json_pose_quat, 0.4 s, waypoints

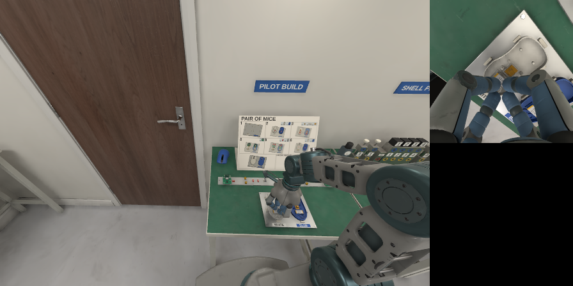R 333 -169 57, 0 0 -100, -16 -99 0, 11, tips 0 -15 156, 16 0 155, 0 15 156, -15 0 155. Base. Camera 24 150 708, 76 -11 -64, -15 -99 0
{"arm": {"position": [0.333, -0.169, 0.057], "rotation": [0.000, 0.997, -0.079, 0.001], "gripper": 0.011, "thumb": [0.000, -0.015, 0.156], "index": [0.016, 0.000, 0.155], "middle": [0.000, 0.015, 0.156], "ring": [-0.015, 0.000, 0.155]}, "base": [0.000, 0.000, 0.000]}

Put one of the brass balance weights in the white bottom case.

{"arm": {"position": [0.338, -0.166, 0.060], "rotation": [0.000, 0.998, -0.068, 0.001], "gripper": 0.016, "thumb": [0.000, -0.018, 0.157], "index": [0.017, 0.000, 0.157], "middle": [0.000, 0.018, 0.157], "ring": [-0.018, 0.000, 0.157]}}
